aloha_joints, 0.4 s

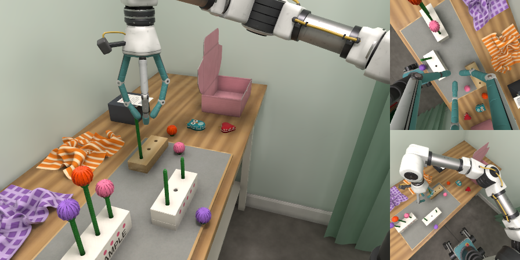R joints 107 11 -79 67 -84 103 -72, 593 73 1043, 2 5 -100, 63 -77 -3, 25, tips 0 -19 200, 17 9 200, -16 9 199. Torso joints 268. Camera 205 543 1362, 41 -75 -51, -88 -48 -1
[1.872, 0.194, -1.383, 1.162, -1.472, 1.799, -1.255, 0.15, 0.000, -0.019, 0.200, 0.017, 0.009, 0.200, -0.016, 0.009, 0.199, 0.268]

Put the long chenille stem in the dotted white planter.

[1.883, 0.164, -1.435, 0.898, -1.526, 1.824, -1.504, 0.15, 0.000, -0.019, 0.200, 0.016, 0.009, 0.200, -0.017, 0.009, 0.199, 0.268]
